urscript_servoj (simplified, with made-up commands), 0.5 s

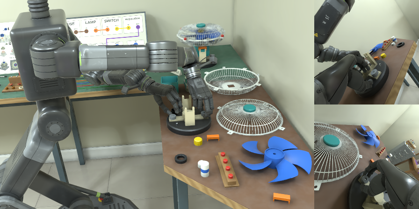R joints 88 13 -110 72 -108 100 -34, 530 -147 47, 0 0 -100, 9 -100 0, 27, tips 16 25 124, 24 67 125, 6 67 125, -10 43 56, -22 42 51. L joints 27 20 -57 109 14 -34 19, 419 -101 50, 35 -45 -82, -51 65 -57, 29, tips 15 -25 124, 24 -69 125, 6 -69 126, -10 -40 66, -21 -39 60. Torso joints 313. Camera 110 -1194 688, 19 86 -47, 96 -26 -7
right: servoj([1.5401, 0.2249, -1.9171, 1.2557, -1.8826, 1.7451, -0.5957])
right: rq_move(183)
right: set_thumb([0.016, 0.025, 0.124])
right: set_index([0.024, 0.067, 0.125])
right: set_middle([0.006, 0.067, 0.125])
right: set_ring([-0.010, 0.043, 0.056])
right: set_little([-0.022, 0.042, 0.051])
left: servoj([0.4655, 0.3556, -1.0036, 1.9049, 0.2472, -0.5955, 0.3318])
left: rq_move(178)
left: set_thumb([0.015, -0.025, 0.124])
left: set_index([0.024, -0.069, 0.125])
left: set_middle([0.006, -0.069, 0.126])
left: set_ring([-0.010, -0.040, 0.066])
left: set_little([-0.021, -0.039, 0.060])
set_torso([0.313])

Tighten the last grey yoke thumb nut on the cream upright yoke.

right: servoj([1.6580, 0.4788, -2.0683, 1.7031, -2.2504, 1.2661, -1.1780])
right: rq_move(182)
right: set_thumb([0.015, 0.026, 0.124])
right: set_index([0.024, 0.068, 0.125])
right: set_ring([-0.010, 0.040, 0.065])
right: set_little([-0.021, 0.039, 0.058])
left: servoj([0.4569, 0.3531, -1.0078, 1.8927, 0.2430, -0.5908, 0.3315])
left: rq_move(133)
left: set_thumb([0.019, -0.007, 0.125])
left: set_index([0.024, -0.069, 0.126])
left: set_ring([-0.010, -0.040, 0.065])
